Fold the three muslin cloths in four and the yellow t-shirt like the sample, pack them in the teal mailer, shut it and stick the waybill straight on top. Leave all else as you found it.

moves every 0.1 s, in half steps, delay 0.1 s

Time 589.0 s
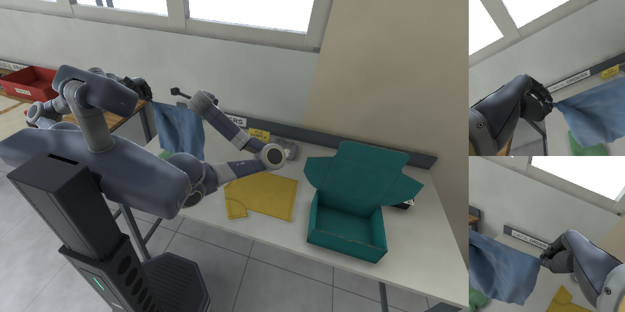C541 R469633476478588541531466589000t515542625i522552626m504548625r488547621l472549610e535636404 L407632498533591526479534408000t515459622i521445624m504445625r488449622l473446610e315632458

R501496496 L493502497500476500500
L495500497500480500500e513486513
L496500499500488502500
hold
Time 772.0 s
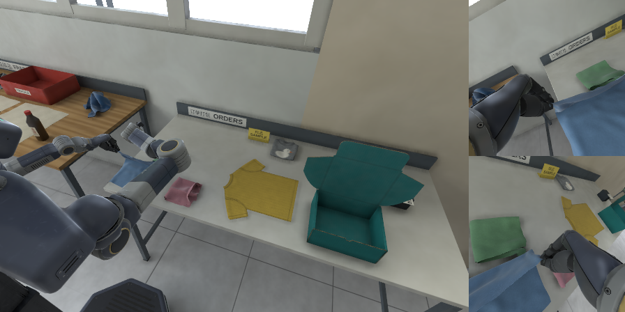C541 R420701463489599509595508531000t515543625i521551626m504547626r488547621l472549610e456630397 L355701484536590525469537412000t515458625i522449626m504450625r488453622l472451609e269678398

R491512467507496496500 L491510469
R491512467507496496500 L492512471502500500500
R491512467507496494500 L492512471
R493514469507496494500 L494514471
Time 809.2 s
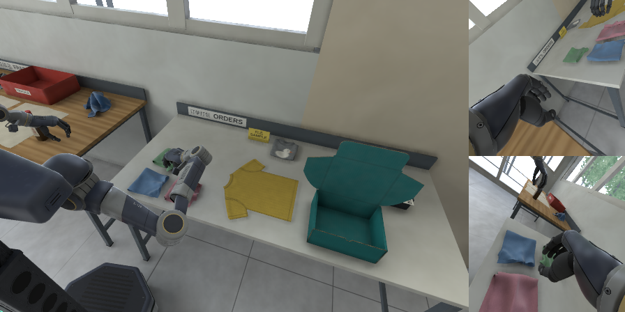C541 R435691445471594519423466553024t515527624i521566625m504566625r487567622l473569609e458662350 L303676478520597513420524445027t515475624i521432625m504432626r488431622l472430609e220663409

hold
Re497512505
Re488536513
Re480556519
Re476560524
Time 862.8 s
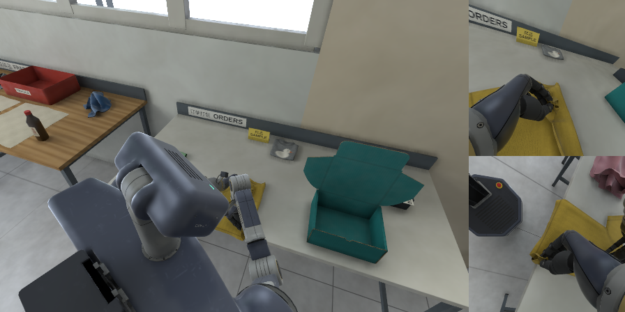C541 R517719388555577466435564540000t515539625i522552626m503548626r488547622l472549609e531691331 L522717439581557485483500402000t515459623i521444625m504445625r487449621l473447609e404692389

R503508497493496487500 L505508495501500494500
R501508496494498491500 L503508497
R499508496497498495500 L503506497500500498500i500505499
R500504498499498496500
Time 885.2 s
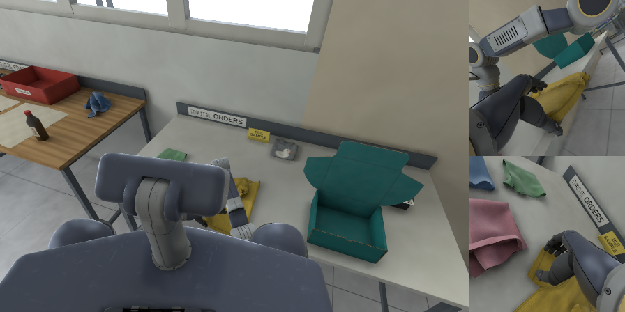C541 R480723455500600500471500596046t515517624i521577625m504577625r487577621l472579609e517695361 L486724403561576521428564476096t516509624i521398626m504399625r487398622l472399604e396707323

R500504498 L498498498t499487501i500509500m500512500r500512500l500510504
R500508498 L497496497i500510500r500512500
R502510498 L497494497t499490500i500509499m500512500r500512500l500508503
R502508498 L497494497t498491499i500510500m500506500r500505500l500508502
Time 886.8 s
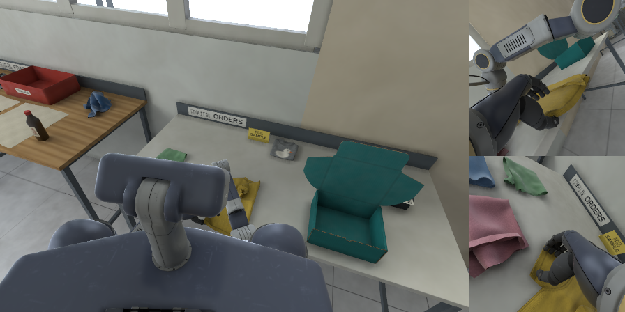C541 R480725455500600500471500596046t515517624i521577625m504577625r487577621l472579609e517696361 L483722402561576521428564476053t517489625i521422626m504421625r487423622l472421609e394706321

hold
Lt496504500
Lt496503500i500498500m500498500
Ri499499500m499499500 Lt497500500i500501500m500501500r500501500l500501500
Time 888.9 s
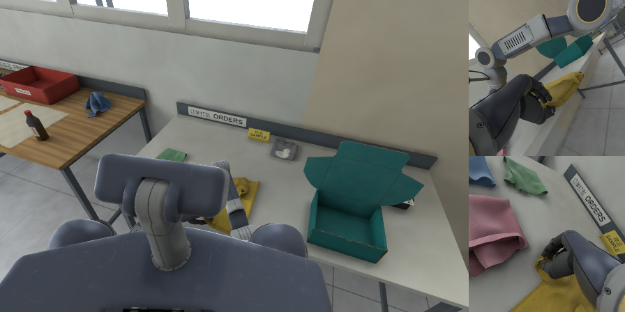C541 R480725455500600500471500596007t515538622i521559624m504561624r487558621l473560609e517696361 L479725401561577520427564476015t518468624i521439625m504438625r487438622l473436609e394707318

Rt500497501r500499500l500499500 Lt495502500
Rt500497501i500502500 Lt495501500
Rt500498501 Lt496496500i500501500m500502500r500503500l500503500
Rt500503499i500499500m500499500 L500500500t498493499i500504500m500505500r500506500l500505500
Rt500506499i500498500 L498502498t499492499l500505500
L498502498t499491499i500504500m500505500r500506500l500505500
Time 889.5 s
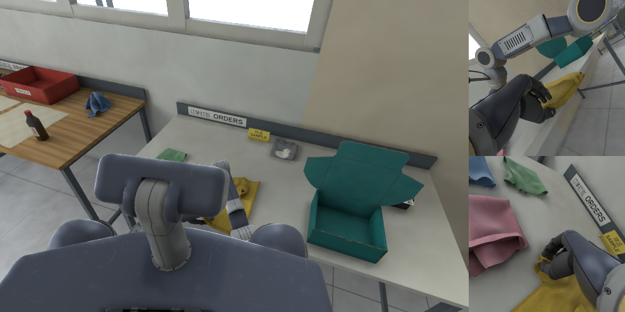C541 R480725455500600500471500596011t515535623i521559624m504561625r487557621l473558609e517696361 L479725400561577520427564476017t516470625i521438625m504438625r487438622l473436609e394707318

Ri500498500m500499500 L498502498i500504500m500505500r500506500l500505500
Rt501503499i500498500m500498500r500499500l500499500 Lt498493499i500504500m500505500r500506500l500505500
Rr500498500l500498500 L500502498t498492499i500504500m500505500r500506499l500505500
Rt501503499i500497499 L498502498t498492499i500504500m500505500r500506499l500505500
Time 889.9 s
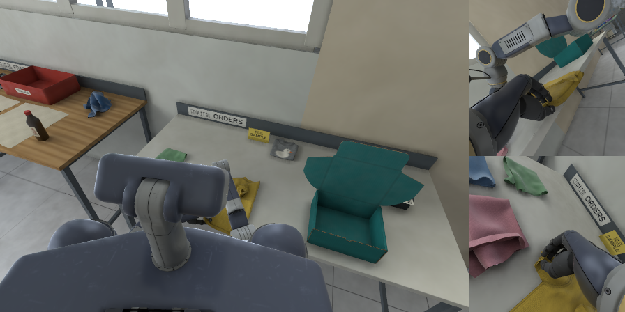C541 R480725455500600500471500596004t515539623i521557625m504559625r487556621l473558609e517696361 L478725400561577520427564476005t517465625i521444625m504445625r487447622l473443609e394707317

Rm500499500 L497502497t498492499i500504500m500505500r500506500l500505500
Lt498491499i500505500m500506500l500506500
Li500506500
Lt498496499i500507499
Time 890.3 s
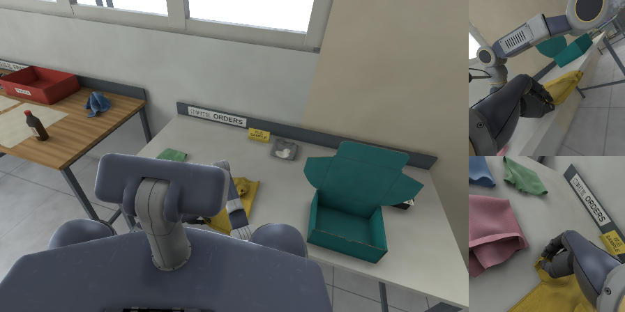C541 R480725455500600500471500596003t516540622i521557624m504558625r487555621l473556609e517696361 L478726400561576521428564476000t517461626i521445626m504450627r487453622l472450610e395707317

Lt498493497i500505498
Lt498487496i499508497m501505497
Li499507498
Rr500499500 Lm500504498
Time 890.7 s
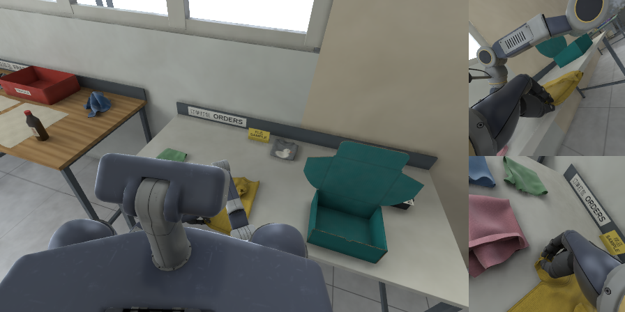C541 R480725455500600500471500596003t516540622i521557624m504558625r487555621l473556609e517696361 L478726400561576521427564476000t517462626i521447626m504450627r487453622l473451609e395707317

hold
hold
hold
R502498498500502502500 L502498500498500502500
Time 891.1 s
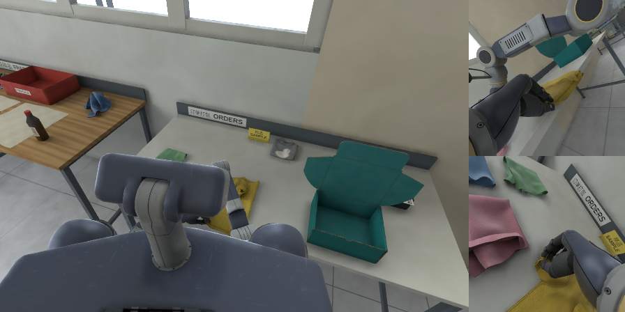C541 R480725455500600500471500596003t516540622i521557624m504558625r487554621l473556609e517696361 L478726400561576521427564476000t517462626i521447626m503450627r487453622l473451609e395707317

R503494497499502504500 L504494499499502506500
R505486497499502506500m500499500 L506492499498504511500
R508480498500504508500 L508490498497504513500
R512478497498506511500l500499500 L510486500495506515500
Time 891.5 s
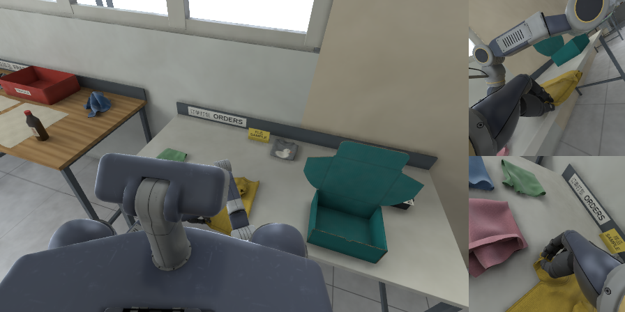C541 R481723454495600499474499596002t516540622i521557624m504557625r487554621l473556609e517696360 L479725400556581518422559476000t517462626i521447626m503451627r487453622l473451609e391705322

R513476495496506511500 L510486500496506517500
R515474495496506511500 L512486497496506517500
R515474495497506513500 L510486498496506517500
R517476494497506513500 L511486495496506517500
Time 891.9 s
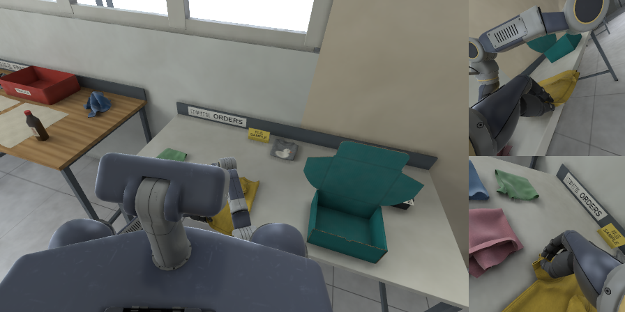C541 R483719454488599497478500597002t516540622i521557624m504557625r487554621l473556609e518696360 L480722400547588513415548478000t517461626i521447627m503451627r487453622l473451609e387701330

R519478492497506513500 L511488495496506517500
R519478492499508513500 L511490495496506519500
R521478493499510515500 L511490495496506521500e491464561
R523478493497512515500 L513490495496506521500m501504498e496462564
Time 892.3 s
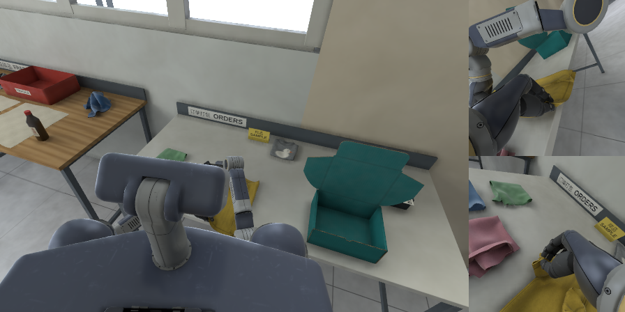C541 R487713452476597497484499599002t516540622i521557624m504557625r487554621l473556609e520697359 L482720400532594507407533481000t517461626i521447627m503451627r487453622l473451609e383693345

R526476490498512517500 L513490495496506521500
R528478488498512517500 L513490495496506521500t499487496
R530478487500512516500 L513492495497506523500
R528480488500512516500 L513494495497506523500t499486496
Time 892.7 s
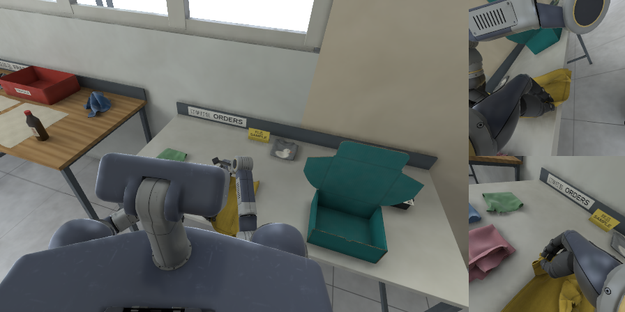C541 R492709451465594498493499600002t516540622i521557624m504557625r487554621l473556609e521698358 L484718399518598504403519484000t517461626i521447627m504451627r487453622l473451609e384688354

R530486489498512517500 L513494495496506521500
R528490490498512517500 L513496495497506523500
R528494488499512515500 L513498495497506525500i499508497
R528498488501514514500 L513498495497508525500
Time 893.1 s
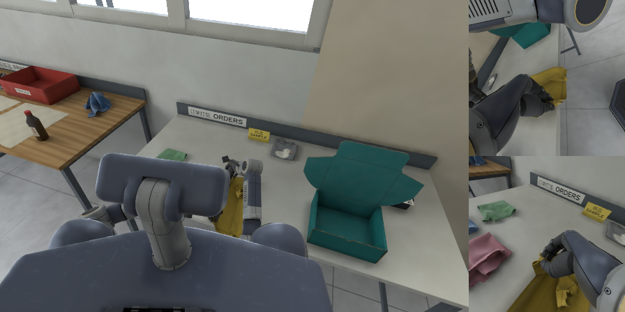C541 R498706448453588502503500600002t516540622i521557624m504557625r487554621l473556609e523701354 L487718398498600500401498489000t517461626i521446627m504451627r487453622l473451609e391678369

R528500488503514516500 L513498493497508525500t499486496
R526502488501514516500 L513500493500508527500i500509497
R526502488501514514500 L513500493500508527500m501505498e548458543
R526502488503514514500t500503500 L511500494498508527500
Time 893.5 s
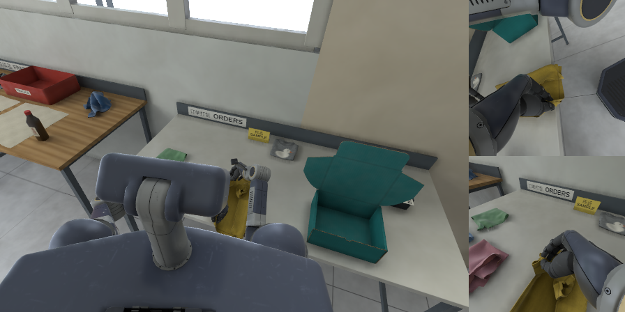C541 R503706447444583508513499599002t516540622i521557624m504557625r487554621l473556609e523704350 L489718397481598500402481494000t517460626i522445627m504451627r487453622l473451609e398673376

R528504488503514514500 L511502495500508527500t498486496i499510497
R524504489501514512500 L511502494499508525500
R520504489500512510500i499497500m500499500r500499500l500499500 L509500494498506521500
R515504493502508508500t500503499 L505500497499504515500
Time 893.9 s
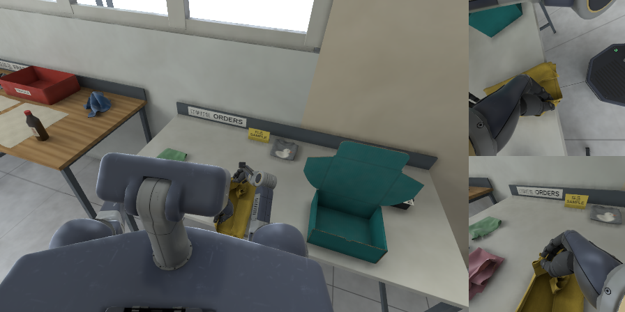C541 R509707445438577515523500597001t515541623i521557624m504557625r487554621l473556609e524706344 L491718396462593500407462500000t518460626i522446627m504451627r487453622l473451609e409665383

R511504494501506506500 L503502497500504510500t498485495m500505497
Rt501504499i500496499m500499500r500499500l500499500 Li498510497
Rr500499500 Lt498484495
Ri500496499m500499500l500499500
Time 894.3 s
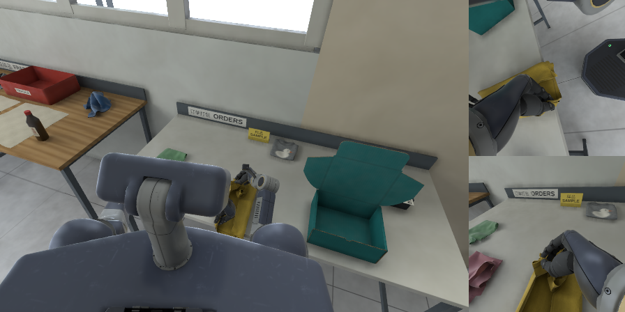C541 R511708444436574518527500596000t515541623i521556625m504556625r487552621l472554609e525708342 L491718396456590501410456502000t517460626i521446627m504451626r487453622l473451609e414663385

Rm500499500r500499500l500499500
Rt501505499i500495499 L500498498t499484495
Rm500499500r500499500l500499500
R498498498
R497498497t501506498i500495498m500498499r500498500l500499500 L498500498
R497498497l500499500 L498500498500500502500
Ri499494498
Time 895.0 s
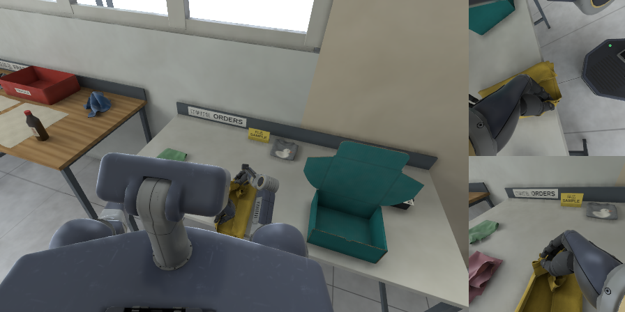C541 R510708444436574518527500596000t515541624i521556625m504554625r487550621l472552609e524708342 L491718396457590501410456502000t517460626i521446627m504451627r487453622l473451609e414663385

hold
hold
R500500498500500502500
R503500497500502502500m500499500 L501500496500502502500
R507502494503504503500 L503500495501502506500
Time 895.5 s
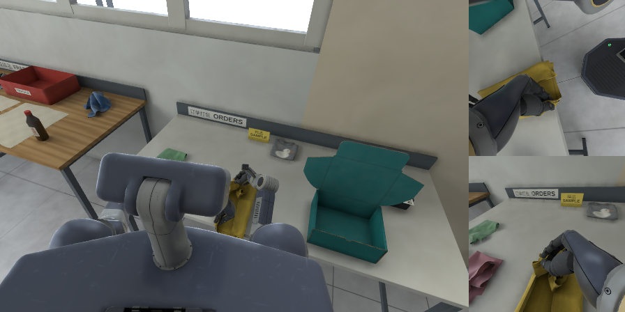C541 R510708444435574518527500596000t515541623i521555626m504554624r487550621l472552609e524708341 L491718396456590501410456502000t517460626i521446627m504451627r487453622l473451609e414663385

R511504494503506505500 L505502497500504510500
R515508493504508507500 L507502496501506512500
R518510490504510509500 L509504494501506516500
R518510490503512512500 L509506494502506518500
